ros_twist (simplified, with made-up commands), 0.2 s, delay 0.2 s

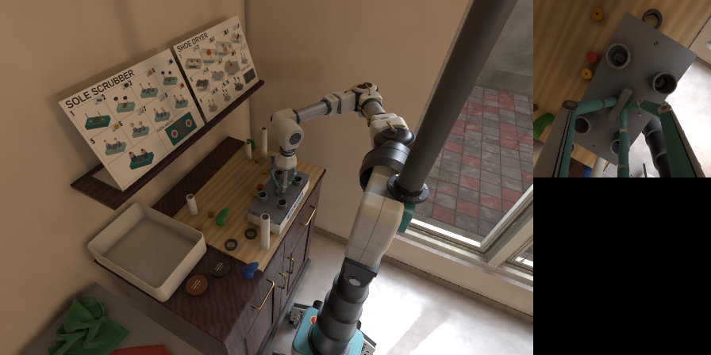R 384 -247 120, 7 -1 -100, -100 3 -7, 9, tips 0 -18 199, 4 6 197, -4 6 197. Base. Camera 44 551 1019, 33 -64 -69, -89 -46 0

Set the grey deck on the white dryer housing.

twist: {linear: {x: 0.002, y: 0.003, z: -0.023}, angular: {x: 0.00, y: 0.00, z: 0.00}}
gripper: {position: 0.010}
thumb: {thumb_x: 0.000, thumb_y: 0.000, thumb_z: 0.000}
index: {index_x: 0.000, index_y: 0.000, index_z: 0.000}
middle: {middle_x: 0.000, middle_y: 0.000, middle_z: 0.000}
cmd_vel: {linear: {x: 0.000, y: 0.000}, angular: {z: 0.00}}
